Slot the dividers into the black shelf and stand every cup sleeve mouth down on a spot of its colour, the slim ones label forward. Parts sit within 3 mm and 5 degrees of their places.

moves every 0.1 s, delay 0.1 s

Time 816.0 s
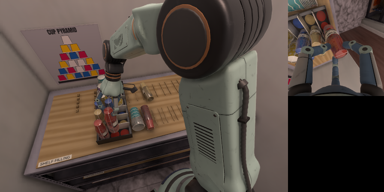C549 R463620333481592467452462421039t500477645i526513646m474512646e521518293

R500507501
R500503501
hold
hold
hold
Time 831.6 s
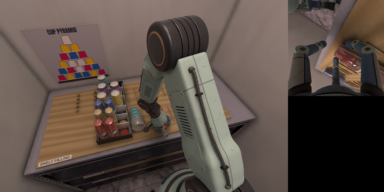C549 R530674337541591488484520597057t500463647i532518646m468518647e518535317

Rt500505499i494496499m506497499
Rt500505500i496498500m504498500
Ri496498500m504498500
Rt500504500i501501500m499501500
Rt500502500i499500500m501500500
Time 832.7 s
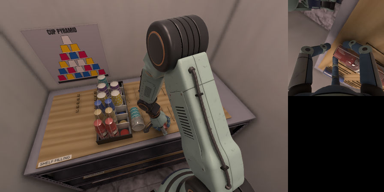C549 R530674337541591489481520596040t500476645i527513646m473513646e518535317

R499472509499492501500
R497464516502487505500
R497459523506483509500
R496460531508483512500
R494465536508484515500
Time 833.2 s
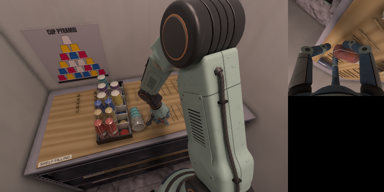C549 R529657344535594500461514591039t500476645i527512646m473513646e525523304

R493471540506487516500
R493474540503490515500
R495470531499493513500
R497463518496495511500
R499460507496497509500
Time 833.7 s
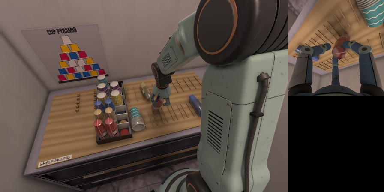C549 R524638365504599511441493581039t500476645i527512646m474512646e536516295

R500460502496498508500
R501470500497499505500
R500481500
R500491501
R500498500
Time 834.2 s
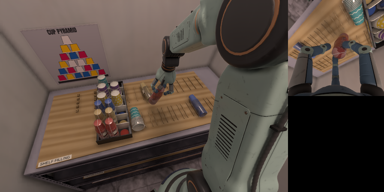C549 R524622366494600507440491579039t500476645i527512646m474512646e539513289

hold
hold
hold
hold
hold
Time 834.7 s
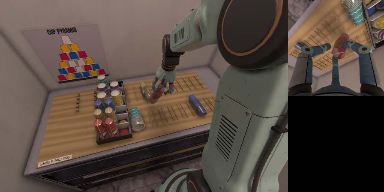C549 R524622366494600506440491579039t500476645i527512646m474512646e539513289

hold
hold
hold
hold
hold
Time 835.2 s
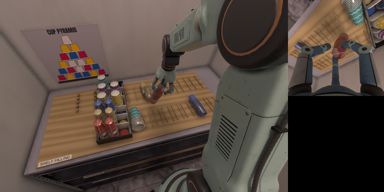C549 R524622366494600506440491579039t500476645i527512646m474512646e539513289

hold
hold
hold
hold
hold
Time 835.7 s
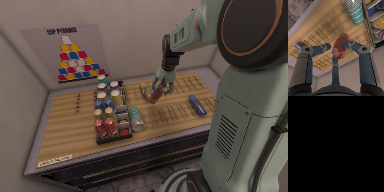C549 R524622366494600506440491579039t500476645i527512646m474512646e539513289

hold
hold
R495499495500501500500
R488498488499503499500
R477496480498509498500
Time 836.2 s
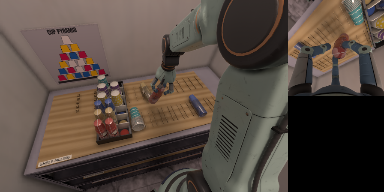C549 R522622365495600506441492580039t500476645i527512646m474512646e538513287

R466494474495516497500
R454492472491526496500
R447491473488535496500
R443491474485542497500
R444492476483546499500
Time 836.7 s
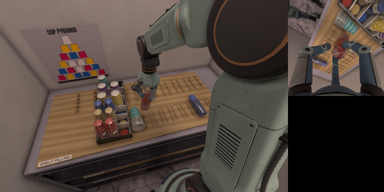C549 R500618350502600492483508598039t500476645i527512646m474512646e531514287

R450493478482549502500
R459496479483548505500
R467500477487537506500
R475505476492523505500
R484510482496512503500
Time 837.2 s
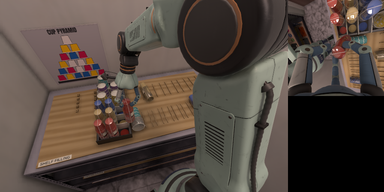C549 R478615338484594470552534578039t500476645i527512646m474512646e527516290

R493512492
R498511498
R500507500
R500503500
hold
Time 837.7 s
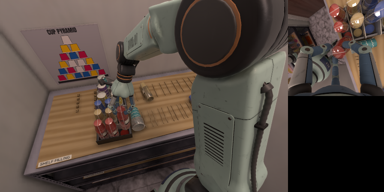C549 R473621333478593469559538571039t500476645i527512646m474512646e526516290

hold
hold
hold
hold
hold
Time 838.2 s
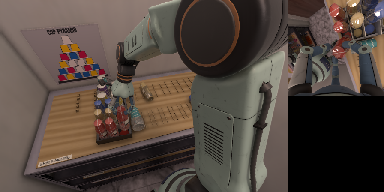C549 R473621333478593469559538571039t500476645i527512646m474512646e526516291

hold
hold
hold
hold
hold
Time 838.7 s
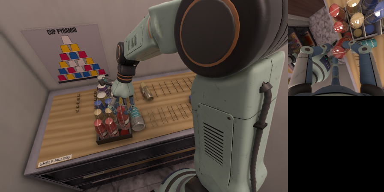C549 R473621333478593469559538571039t500476645i527512646m474512646e526516291

hold
hold
hold
hold
hold
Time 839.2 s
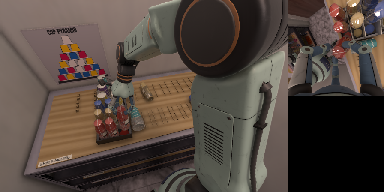C549 R473621333478593469559538571039t500476645i527512646m474512646e526516291

hold
hold
hold
hold
hold
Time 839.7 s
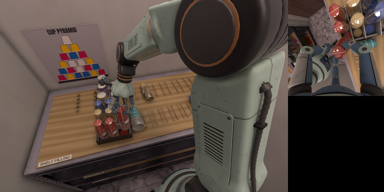C549 R473621333478593469559538571039t500476645i527512646m474512646e526516291

hold
hold
R499503500
R498507499
R497511499
R496513499499501501500
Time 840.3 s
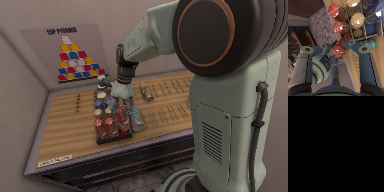C549 R472623333478593469559538571039t500476645i527512646m474512646e526516291

R496514499
R496516500
R497516500
R498516500
R500515500
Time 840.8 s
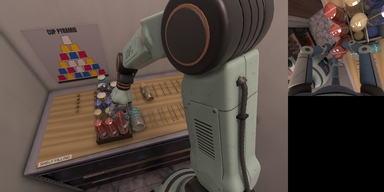C549 R470632333477592468560539570039t500476645i527512646m474512646e522519296

R500514500
R500512500499500500500
R500510500
R500508500
R500505500
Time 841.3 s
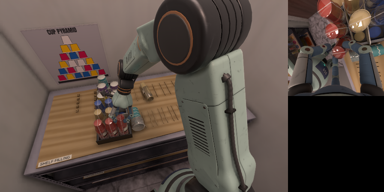C549 R470638333477592467560540570039t500476645i527512646m474512646e520522299

R500503500
hold
hold
hold
hold
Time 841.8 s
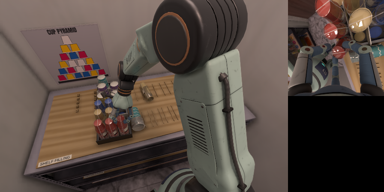C549 R470639333477592467560540570039t500476645i527512646m474512646e520522300

hold
R500501500
R500502500t500497501i496501499m504500499
R500502501t500492502i500503500m499503500
Rt500489501i503505500m496505500
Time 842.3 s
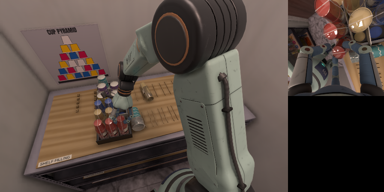C549 R470640333477592467560540570042t500473646i527513646m473513646e520522300

Rt500492501i504505500m496505500
Ri504504500m497505500
Ri502502500m499502500
Rt500499500
Rm500499500
hold
R500499500t500494500i505503500m495503500
R500495500
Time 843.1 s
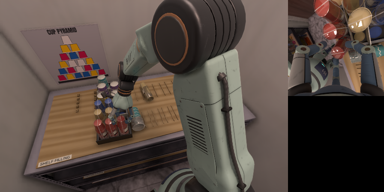C549 R470640333477592467560540570055t500465647i531518646m469518646e520522300

R501490501t500495500
R502484505
R505482511500503499500m499500500
R509491522501514495500
R513501532502527491500
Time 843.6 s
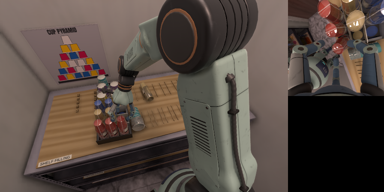C549 R472633337477592469564538567066t500459647i535521646m465521646e522521299

R514508535501539487500
R514511533499547484500
R514513532496550483500
R513514532493551484500
R513516533490551486500
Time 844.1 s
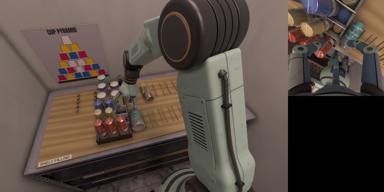C549 R479638354484597481598518506066t500459647i536521646m465520646e522524304

R513517533487551488500
R513518532485551491500
R513519531484550494500
R513522530486544498500
R511525528488537500500
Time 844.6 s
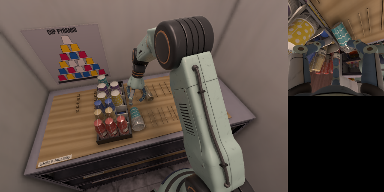C549 R487648373479593470554485417066t500459647i536521646m464520646e524542326

R506526518493523501500
R500524506498509501500
R497516500
R498510498
hold
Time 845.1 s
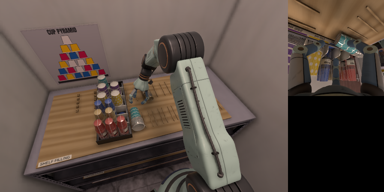C549 R488660379469590469529477407066t500459647i536521646m464520646e525550332

hold
hold
R498505499
R497511498
R495520496
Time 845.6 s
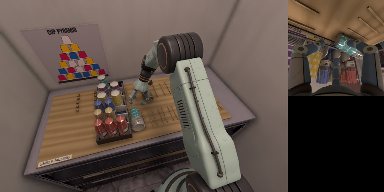C549 R487662378469590469529478407066t500459647i536521646m464520646e524551333

R493527494
R493526494
R495520495
R497514496
R498509497
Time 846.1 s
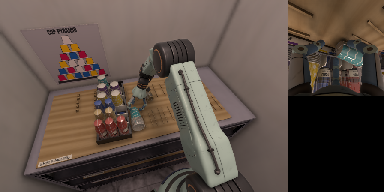C549 R485673376469590469529478407066t500459647i536521646m464520646e522556335

R498504499
hold
hold
hold
Rt500512500i490494500m510495500
R499500500500499500500
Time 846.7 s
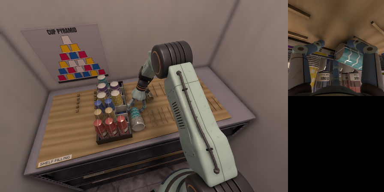C549 R484676375469590469529478407066t500459647i535521646m464520646e521557336

Rt500511500i490494500m499501500
Rt500498499i497499499m504499499
Rt500499498i493497497m509496497
R500501500
Rm510496498
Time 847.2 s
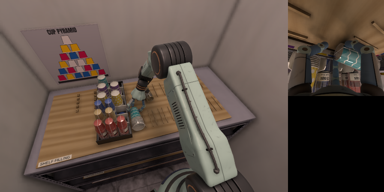C549 R484676375470590469530478407056t500468646i531517647m465519647e521557336

R500500500
R500497499500498500500
R500492498501496501500
R500484495501493504500
R501476491500490507500
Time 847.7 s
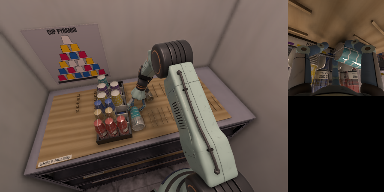C549 R484672374469589468536480409053t500469645i532516646m466516646e521555334

R503469485501486509500
R504464477504481509500
R505463469508478508500
R506467463512478505500
R507472459515478501500
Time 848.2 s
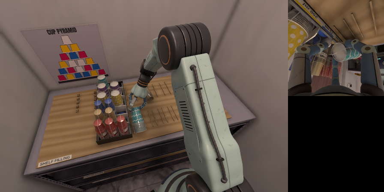C549 R486655362467588466564495424053t500469645i532515646m467516646e524541326

R507478455517479496500
R508486452518483491500
R509492451519486487500
R508497458516491485500
R506496467513495486500
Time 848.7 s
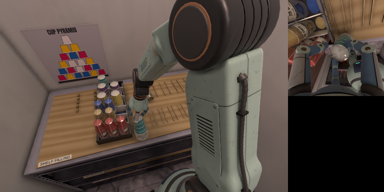C549 R491647338489599491586505449053t500469645i532515646m467516646e526519298

R503484480507498492500
R503471488
R502463495500500499500
R501461499
R500469500
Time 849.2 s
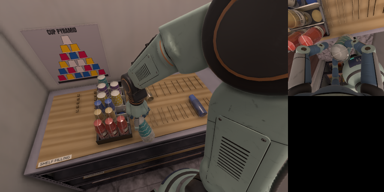C549 R493634330499600501588501452053t500469645i532515646m467516646e531512280

R500482500
R500492500
hold
hold
hold
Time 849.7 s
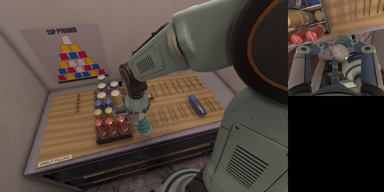C549 R493627329499600500588501452053t500469645i532515646m467516646e535510275

hold
hold
hold
hold
hold
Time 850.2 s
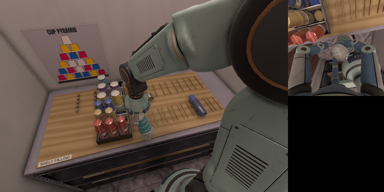C549 R493627329499600500588501452053t500469645i532515646m467516646e535510275

hold
hold
hold
hold
hold
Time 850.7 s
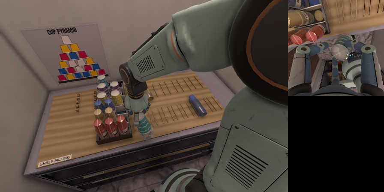C549 R493627329499600500588501452053t500469645i532515646m467516646e535510275

hold
hold
hold
hold
hold
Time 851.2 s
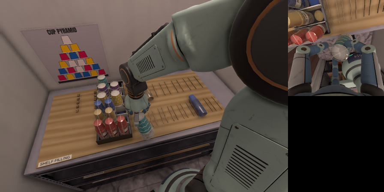C549 R493627329499600500588501452053t500469645i532515646m467516646e535510275

R498499507
R496497516
R493495529500501501500
R490492542501502502500
R490489552502503503500
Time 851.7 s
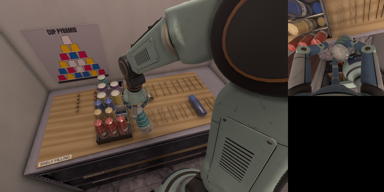C549 R491625339498600500587501451053t500469645i532515646m467516646e533511279

R490487558503504505500
R492486561504505507500
R492486560505506507500
R491486560506506507500
R490486561506507507500
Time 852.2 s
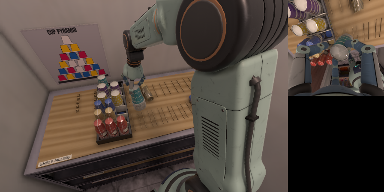C549 R484617375487599507581515443053t500469645i532515646m467516646e527519298

R488488561506507507500
R486489559506506507500
R482491558506506508500
R478493558506507508500
R471498553507507507500
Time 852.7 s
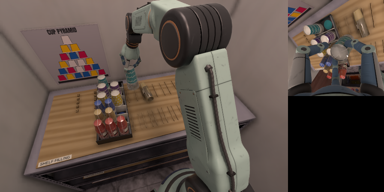C549 R477612404476596518572529437053t500469645i532515646m467516646e524529313

R463502545507507507500
R456509531506506506500
R451517519505504505500
R454521510504502503500
R463522507
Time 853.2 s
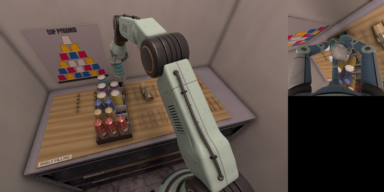C549 R455617423470591529562542433053t500469645i532515646m467516646e514548327

R478520504501501501500
R491517501
R498511500
R500507500
hold
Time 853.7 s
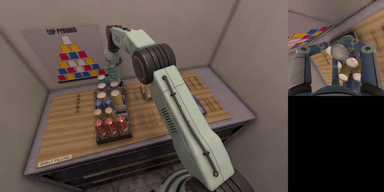C549 R447625425469590530561543433053t500469645i532515646m467516646e507557330

hold
hold
hold
hold
hold
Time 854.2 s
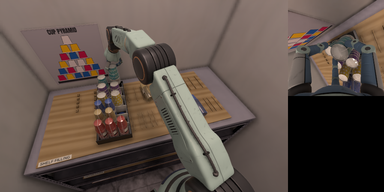C549 R447626425469590530561543433053t500469645i532515646m467516646e508557330

hold
hold
hold
hold
hold
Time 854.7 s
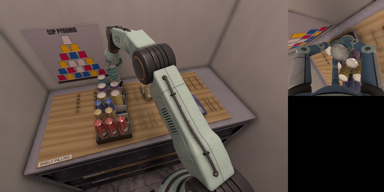C549 R447626425469590530561543433053t500469645i532515646m467516646e508557330

hold
hold
hold
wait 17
R500501500
R499508499
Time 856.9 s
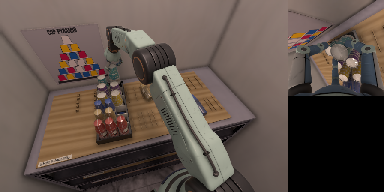C549 R447626425469590530561543433053t500469645i532515646m467516646e508557330

R498516499
R497521499
R497524499
R497524500
R498521500
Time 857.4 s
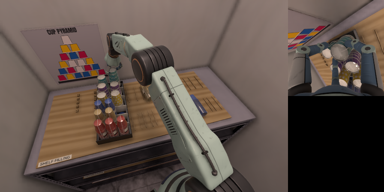C549 R446635424469590530561543433053t500469645i532515646m467516646e506559331

R499518500
R500514500
R500509500
R500505500
R500503500
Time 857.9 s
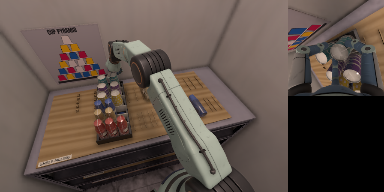C549 R445644424469590530561543433053t500469645i532515646m467516646e505563332

R500502500
hold
hold
hold
hold
hold
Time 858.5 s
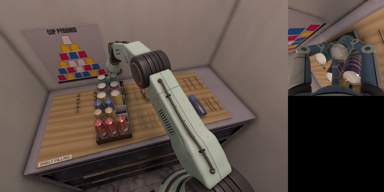C549 R445645424469590530561543433053t500469645i532515646m467516646e505563332

R500501500m507499499
R500503500t500496501i497502500m504501499
Rt500491502i502505501m499504500
Rt500489502i505506501m496506501
Ri505506501m496506501
Ri504504500
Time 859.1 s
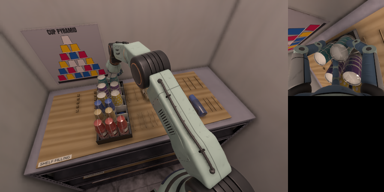C549 R445645424469590530561543433065t500460647i535520647m464520647e505564332

Ri501501500m499501500
Rt500499500
hold
R501500499
hold
R500500500
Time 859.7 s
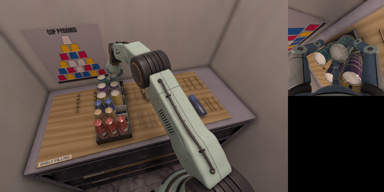C549 R446645424469590530561543433070t500457647i537522647m463522647e505563332

hold
R500499500
R500496500
R501491500
R504485500
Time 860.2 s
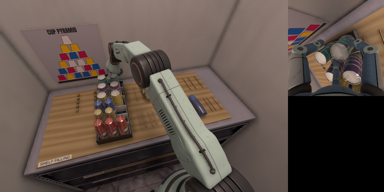C549 R446644424469590530561543433070t500457647i537522647m463522647e506562332

R510481500
R523486501499502501500
R537494502498505501500
R550502502497508502500
R556508502496511504500
